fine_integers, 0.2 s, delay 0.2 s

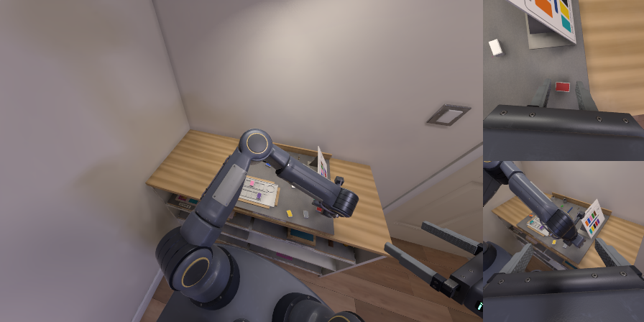R 291 -252 347, 59 64 -50, 73 -68 0, 110. L 473 -149 68, 43 -3 -90, -6 -100 0, 43. Base. Camera 42 32 714, 60 28 -75, 43 -90 0
29076,-25164,34658,-22165,-9643,-12783,11000,47326,-14948,6771,30455,-897,6968,4315,0,0,0

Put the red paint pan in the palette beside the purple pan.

29081,-25181,34655,-22173,-9656,-12788,11000,47252,-14846,6335,30449,-961,6954,4315,-2,-9,0
